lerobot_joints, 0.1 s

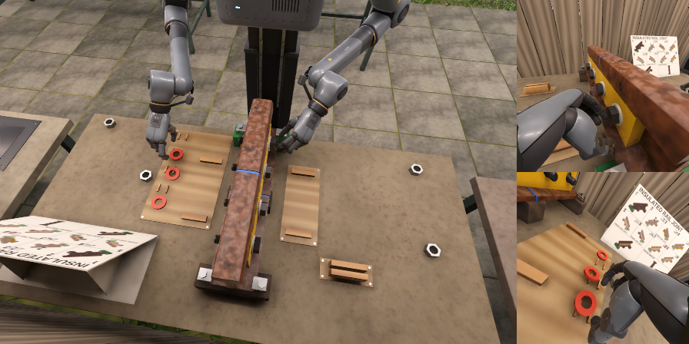R joints -38 30 -16 123 -5 -44 36, 350 -305 48, 1 0 -100, 99 -12 1, 37, tips 17 10 115, 27 83 116, 6 44 75, -13 40 66. L joints -39 38 -36 134 4 -30 53, 306 83 113, 0 -61 -79, -100 0 0, 34, tips 16 -21 123, 26 -72 125, 6 -72 125, -13 -40 66. Torso joints 773. Base. Camera 840 87 795, -51 -8 -86, -15 99 0
{"right_j1.pos": -37.7, "right_j2.pos": 30.5, "right_j3.pos": -16.2, "right_j4.pos": 122.7, "right_j5.pos": -4.9, "right_j6.pos": -44.5, "right_j7.pos": 36.2, "right_grip.pos": 39, "right_thumb_x.pos": 17.0, "right_thumb_y.pos": 9.6, "right_thumb_z.pos": 114.6, "right_index_x.pos": 27.1, "right_index_y.pos": 82.8, "right_index_z.pos": 115.9, "right_middle_x.pos": 5.6, "right_middle_y.pos": 43.6, "right_middle_z.pos": 74.6, "right_ring_x.pos": -13.1, "right_ring_y.pos": 40.3, "right_ring_z.pos": 66.5, "left_j1.pos": -38.6, "left_j2.pos": 38.3, "left_j3.pos": -36.2, "left_j4.pos": 134.3, "left_j5.pos": 4.2, "left_j6.pos": -29.8, "left_j7.pos": 52.7, "left_grip.pos": 36, "left_thumb_x.pos": 16.4, "left_thumb_y.pos": -21.2, "left_thumb_z.pos": 123.4, "left_index_x.pos": 25.9, "left_index_y.pos": -72.5, "left_index_z.pos": 124.6, "left_middle_x.pos": 5.6, "left_middle_y.pos": -71.8, "left_middle_z.pos": 124.7, "left_ring_x.pos": -13.1, "left_ring_y.pos": -40.2, "left_ring_z.pos": 66.4, "t1.pos": 772.7, "forward.pos": 0.0, "left.pos": 0.0, "turn_left.pos": 0.0}

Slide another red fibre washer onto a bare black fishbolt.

{"right_j1.pos": -37.5, "right_j2.pos": 30.0, "right_j3.pos": -16.5, "right_j4.pos": 122.1, "right_j5.pos": -5.3, "right_j6.pos": -44.6, "right_j7.pos": 36.2, "right_grip.pos": 39, "right_thumb_x.pos": 17.1, "right_thumb_y.pos": 9.5, "right_thumb_z.pos": 114.1, "right_index_x.pos": 27.3, "right_index_y.pos": 82.6, "right_index_z.pos": 115.8, "right_middle_x.pos": 5.6, "right_middle_y.pos": 43.7, "right_middle_z.pos": 74.7, "right_ring_x.pos": -13.2, "right_ring_y.pos": 40.3, "right_ring_z.pos": 66.6, "left_j1.pos": -38.2, "left_j2.pos": 38.3, "left_j3.pos": -36.6, "left_j4.pos": 134.2, "left_j5.pos": 4.3, "left_j6.pos": -29.9, "left_j7.pos": 52.6, "left_grip.pos": 37, "left_thumb_x.pos": 16.4, "left_thumb_y.pos": -21.3, "left_thumb_z.pos": 123.4, "left_index_x.pos": 25.8, "left_index_y.pos": -74.8, "left_index_z.pos": 125.4, "left_middle_x.pos": 5.6, "left_middle_y.pos": -72.7, "left_middle_z.pos": 124.6, "left_ring_x.pos": -13.2, "left_ring_y.pos": -40.2, "left_ring_z.pos": 66.5, "t1.pos": 772.6, "forward.pos": 0.0, "left.pos": 0.0, "turn_left.pos": 0.0}
